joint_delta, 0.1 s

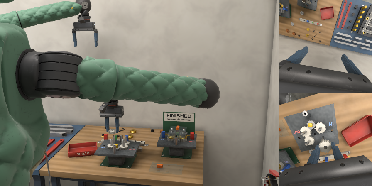R joints 68 55 -85 120 72 -85 66, 640 -227 144, 0 0 -100, 1 100 0, 37. L joints 102 18 -85 73 -82 101 -124, 899 -17 540, 0 0 -100, 0 100 0, 110. Torso joints 838. Base. Camera -766 -656 718, 95 19 -26, 19 -98 -3

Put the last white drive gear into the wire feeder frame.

R494512499512497502500490 L500500500499500500499500 B500500500
